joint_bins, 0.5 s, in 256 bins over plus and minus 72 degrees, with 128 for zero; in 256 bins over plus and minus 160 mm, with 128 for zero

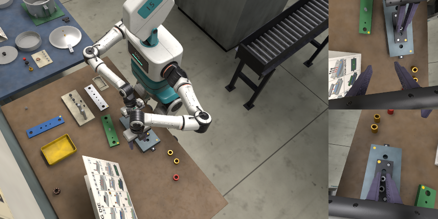R joints 87 -11 -93 90 -99 59 13, 308 261 63, 0 48 -88, 100 1 0, 16. L joints 124 72 -108 107 -76 101 -55, 400 381 182, 0 0 -100, -100 -1 0, 67. Torso joints 356. Base. Camera 693 858 1453, -35 -38 -86, -80 59 7

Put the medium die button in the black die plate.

128 128 128 128 128 128 128 55 128 128 128 128 128 128 128 133 128 128 128 128
